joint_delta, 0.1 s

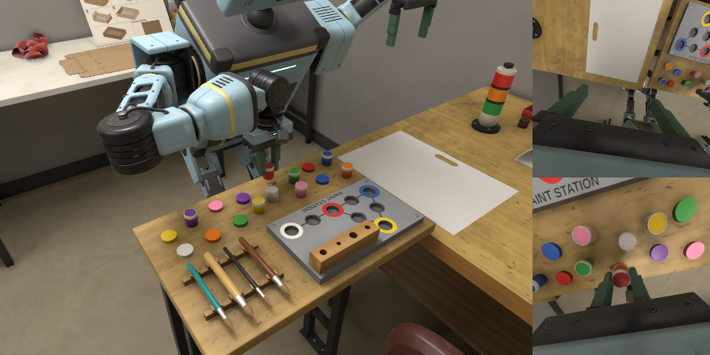R joints 123 37 -85 135 -85 93 -82, 342 -121 60, 1 0 -100, 0 -100 0, 29. L joints 9 126 60 111 134 -103 52, 366 285 316, 0 0 -100, 0 -100 0, 110. Torso joints 355. Base. Camera 990 -563 610, -67 45 -59, 56 83 0

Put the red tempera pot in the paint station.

R514470514415521521449471 L499500500500500500500500 B500500500
